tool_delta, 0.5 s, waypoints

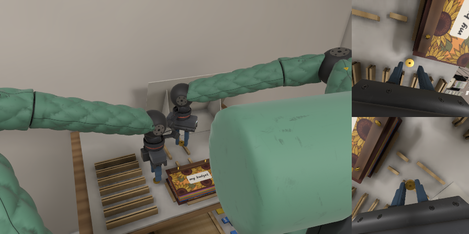R 20 626 843, 0 100 1, -95 0 31, 25. L -74 648 689, 0 100 0, 37 0 -93, 38. Base. Camera 702, 0 52 86, 100 1 0

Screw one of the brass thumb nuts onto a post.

R533444480500500390494 L499499500500500501500 B500500500
